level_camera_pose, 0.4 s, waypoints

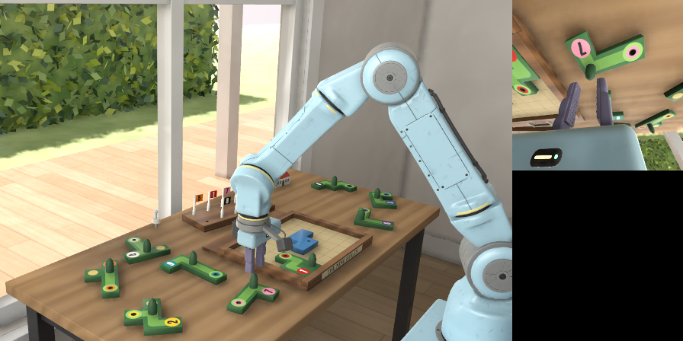R 17 558 1056, 0 100 0, -57 0 -82, 26. Base. Camera 1407, 2 31 95, 100 -5 0
R504640514500600500443500418026 B500500500

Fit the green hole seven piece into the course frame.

R505649515500600500443500418026
